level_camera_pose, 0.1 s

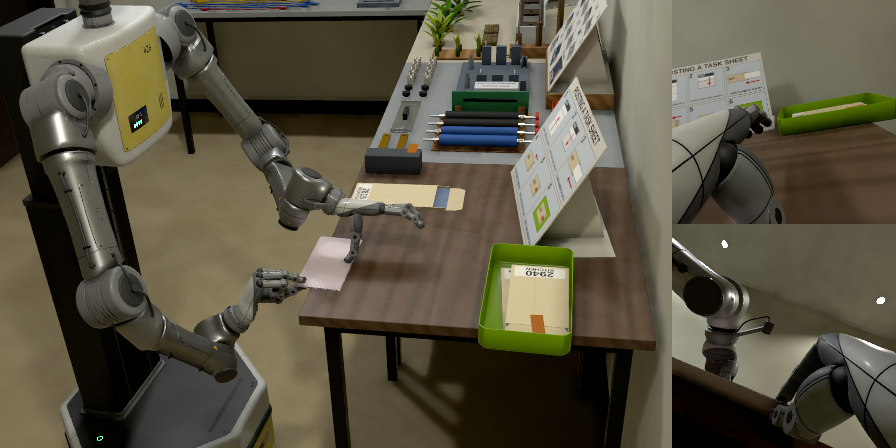R -151 994 1501, 99 0 10, 0 -100 0, 0, tips 17 41 134, 18 54 134, 7 48 74, -11 43 65. L 42 962 1565, 37 81 -46, -92 39 -5, 104, tips 6 39 115, 25 -142 112, 7 -142 113, -11 -143 108. Base. Camera 1000, -4 49 87, 100 7 0
R462748625599500510500400500000t500500500i500500500m500500500r500500500 L511741641537581454408539495104t500500500i500500500m500500500r500500500 B500500500

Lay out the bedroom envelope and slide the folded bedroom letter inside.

Rt503531485i506470483m500500498r500501498 L511742642538580455409540495104m499500500r500501501
